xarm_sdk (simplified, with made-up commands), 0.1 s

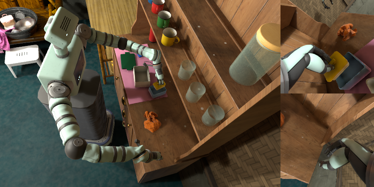R 573 -437 142, 0 0 -100, 99 17 0, 25, tips 13 21 104, 18 58 105, 3 58 105. L 590 82 135, 15 -4 -99, -46 88 -10, 7, tips 14 -30 105, 18 -50 105, 3 -49 105. Base. Camera 436 -675 1234, 2 51 -86, 99 8 7
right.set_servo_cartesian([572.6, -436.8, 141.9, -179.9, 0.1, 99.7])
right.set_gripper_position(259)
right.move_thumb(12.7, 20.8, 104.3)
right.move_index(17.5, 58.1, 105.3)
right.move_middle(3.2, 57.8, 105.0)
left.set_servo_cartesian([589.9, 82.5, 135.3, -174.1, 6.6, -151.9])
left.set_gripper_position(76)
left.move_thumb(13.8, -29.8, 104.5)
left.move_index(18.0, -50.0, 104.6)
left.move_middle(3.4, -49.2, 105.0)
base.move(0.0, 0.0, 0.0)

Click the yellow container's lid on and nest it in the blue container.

right.set_servo_cartesian([572.8, -437.1, 141.5, -179.9, 0.1, 99.7])
right.set_gripper_position(261)
right.move_thumb(12.6, 20.1, 104.5)
right.move_index(17.6, 58.2, 105.3)
right.move_middle(3.1, 58.3, 105.1)
left.set_servo_cartesian([590.7, 81.8, 126.3, -178.2, 1.2, -151.7])
left.set_gripper_position(0)
left.move_thumb(15.3, -42.4, 100.4)
left.move_index(17.6, -43.5, 102.4)
left.move_middle(3.8, -44.2, 102.7)
base.move(0.0, -0.1, 0.0)
